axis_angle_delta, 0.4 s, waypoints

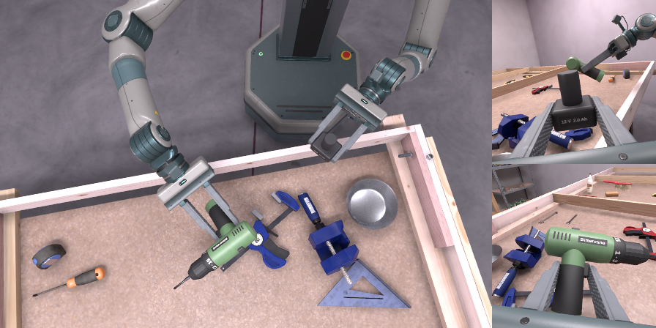R 812 -288 173, 63 62 -47, 61 -77 -18, 47. L 609 -48 165, 76 -64 -9, -64 -77 0, 62. Camera 909 -225 1050, -28 -2 -96, -3 100 -1

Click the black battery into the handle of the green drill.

right position: -6.2 7.1 6.8; rotation: 0.63 -0.49 0.60 27.0; gripper: 3.8
left position: 0.0 0.0 0.1; rotation: -0.49 -0.75 0.44 0.1; gripper: 5.2
